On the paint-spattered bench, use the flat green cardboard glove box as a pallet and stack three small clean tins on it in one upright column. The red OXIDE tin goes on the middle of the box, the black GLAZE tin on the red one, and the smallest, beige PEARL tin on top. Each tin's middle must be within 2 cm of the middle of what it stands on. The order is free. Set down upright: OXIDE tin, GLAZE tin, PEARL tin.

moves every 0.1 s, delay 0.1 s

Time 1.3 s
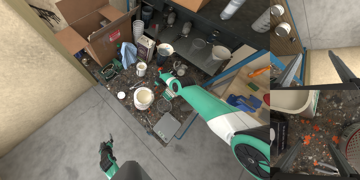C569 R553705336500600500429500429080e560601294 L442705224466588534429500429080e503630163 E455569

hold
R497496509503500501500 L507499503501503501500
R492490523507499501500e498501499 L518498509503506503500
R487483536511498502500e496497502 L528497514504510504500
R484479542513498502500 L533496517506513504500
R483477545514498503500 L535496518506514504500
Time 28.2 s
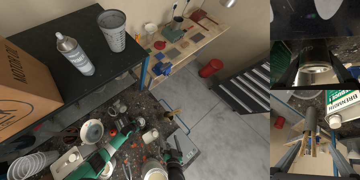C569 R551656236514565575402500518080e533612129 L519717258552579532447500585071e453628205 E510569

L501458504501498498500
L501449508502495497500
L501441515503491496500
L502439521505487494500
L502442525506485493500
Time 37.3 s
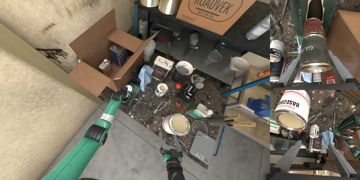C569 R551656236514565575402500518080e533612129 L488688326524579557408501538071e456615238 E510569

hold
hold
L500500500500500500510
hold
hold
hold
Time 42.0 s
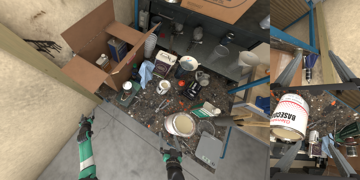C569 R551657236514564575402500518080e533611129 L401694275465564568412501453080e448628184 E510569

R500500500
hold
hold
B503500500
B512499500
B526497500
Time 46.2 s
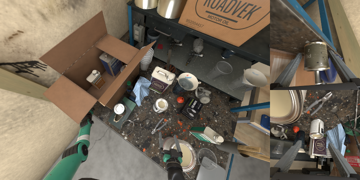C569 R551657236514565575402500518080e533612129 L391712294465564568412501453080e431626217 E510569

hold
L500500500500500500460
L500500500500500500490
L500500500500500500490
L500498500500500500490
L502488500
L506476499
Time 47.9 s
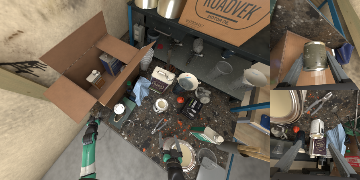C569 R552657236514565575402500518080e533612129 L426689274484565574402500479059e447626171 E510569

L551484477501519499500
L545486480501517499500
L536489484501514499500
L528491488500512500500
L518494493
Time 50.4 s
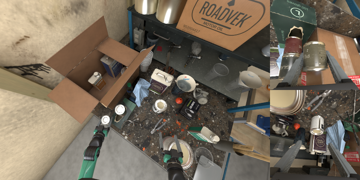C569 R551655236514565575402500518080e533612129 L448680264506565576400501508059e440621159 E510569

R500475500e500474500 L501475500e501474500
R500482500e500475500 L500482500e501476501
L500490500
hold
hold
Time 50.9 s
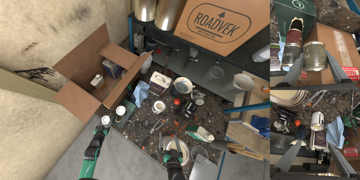C569 R551656236514565575402500518080e533612129 L448682264506565576400501508059e440621159 E510569

hold
L511491499500505500500
L521483498500509500500
L531475497500513500500
L535472496500514499500
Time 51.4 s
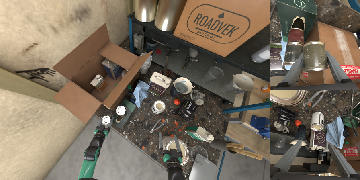C569 R551657236514565575402500518080e533612129 L452679263510565575401500513059e437620159 E510569

L535472496501514499500
L533474496501514499500
L528478496500512500500
L522483496500509500500
L514489498500506500500
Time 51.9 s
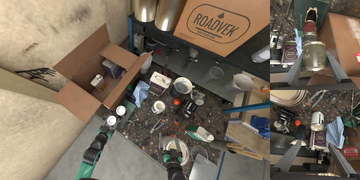C569 R551657236514565575402500518080e533612129 L464669262524564573405501530059e432620159 E510569

hold
hold
hold
L500499500
hold
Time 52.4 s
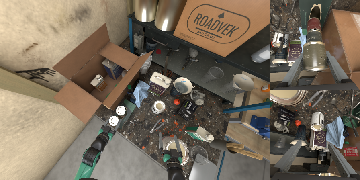C569 R551657236514565575402500518080e533612129 L468666261528564571406501535059e430620160 E510569

hold
L505499512
L510499525
L515499537
L515500540
L514501537
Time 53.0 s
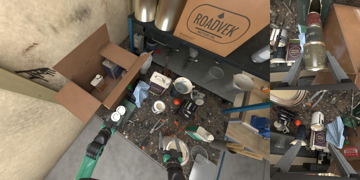C569 R551656236514565575402500518080e533612129 L471666269528564571406501535059e432623167 E510569

L512502533
L509507523
L506512514
L502513506
L501511502
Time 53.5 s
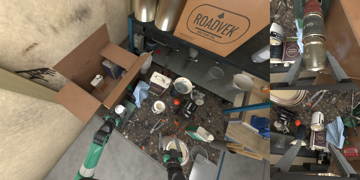C569 R551656236514565575402500518080e533612129 L476670281528564571406501535059e437628180 E510569

L500506500
hold
hold
hold
L500500500500500500521
hold
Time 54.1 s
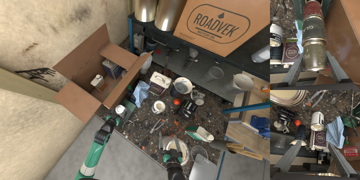C569 R551656236514565575402500518080e533612129 L476672281528564571406501535059e437628180 E510569

hold
hold
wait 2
L499499498
L496494489
L492487476
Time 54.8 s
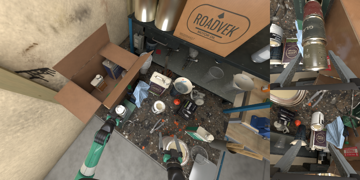C569 R551657236514565575402500518080e533612129 L476671280528564571406501535080e437628179 E510569

L487480463
L484477454
L481478449
L480483447
L480492449
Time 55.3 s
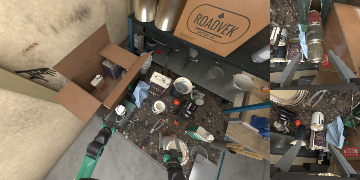C569 R551657236514565575402500518080e533612129 L470664266528564571406501535080e431623165 E510569

L482501452
L485508458
L487511464e490474471
L490511472500501500500e496479478
L492510479
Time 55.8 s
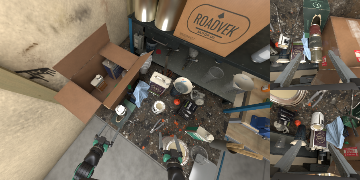C569 R551657236513565575402500518080e533612129 L463664246528564571407501536080e422610148 E510569

L495506487
hold
L499501498
hold
hold
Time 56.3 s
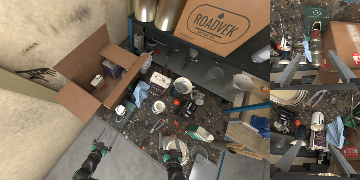C569 R551657236514565575402500518080e533612129 L461667241528564571407501536080e422606143 E510569

hold
hold
hold
hold
hold
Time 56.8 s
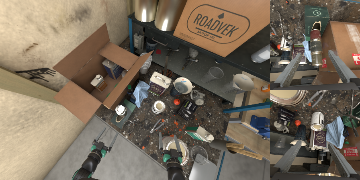C569 R551657236514565575402500518080e533612129 L461667241528565571407501536080e422606143 E510569

hold
hold
hold
hold
hold
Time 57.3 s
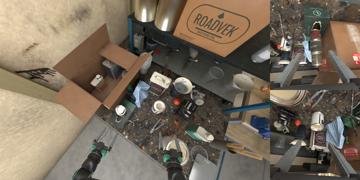C569 R551657236514565575402500518080e533612129 L461667241528564571407501536080e423606143 E510569

done
